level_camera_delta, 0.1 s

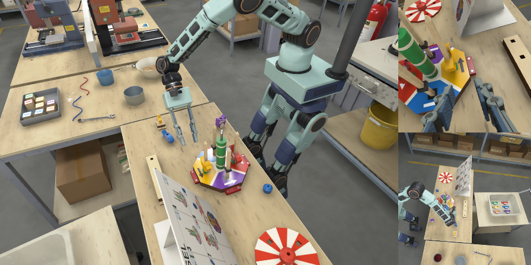R -61 641 656, 25 72 -64, -93 0 -36, 36. Base. Camera 743, -2 68 73, 100 3 0

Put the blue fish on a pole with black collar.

R467509538496500499501 B500500500
